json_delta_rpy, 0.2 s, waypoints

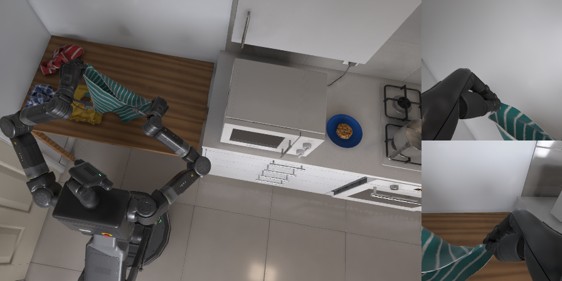R 600 -129 1020, 42 41 -81, 87 -43 23, 0, tips 14 45 124, 22 51 126, 2 50 125, -13 47 122, -28 49 110. L 563 118 1331, 77 2 -64, -64 -1 -77, 0, tips 15 -43 126, 22 -49 125, 6 -54 127, -12 -47 122, -28 -48 109. Base. Camera -63 -460 2441, 34 1 -94, 16 -99 5

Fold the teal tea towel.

{"right": {"position": {"x": -8.1, "y": -33.8, "z": 16.2}, "rotation": {"roll": -5.6, "pitch": 0.2, "yaw": 2.5}, "thumb": {"thumb_x": 6.5, "thumb_y": 35.0, "thumb_z": -20.8}, "index": {"index_x": -4.0, "index_y": -24.2, "index_z": -11.7}, "middle": {"middle_x": 3.0, "middle_y": -9.3, "middle_z": -5.0}, "ring": {"ring_x": 0.0, "ring_y": -0.1, "ring_z": 0.0}, "little": {"little_x": 0.1, "little_y": 0.0, "little_z": 0.0}}, "left": {"position": {"x": -6.7, "y": 10.6, "z": -19.9}, "rotation": {"roll": -0.4, "pitch": 3.9, "yaw": -1.5}, "thumb": {"thumb_x": 5.2, "thumb_y": -42.4, "thumb_z": -22.5}, "index": {"index_x": -3.4, "index_y": 22.0, "index_z": -11.4}, "middle": {"middle_x": -0.4, "middle_y": 13.4, "middle_z": -6.9}, "ring": {"ring_x": 0.0, "ring_y": -0.8, "ring_z": 0.0}, "little": {"little_x": 0.0, "little_y": -0.7, "little_z": 0.0}}, "base": {"forward": 0.1, "left": -0.1, "turn_left": 0.0}}
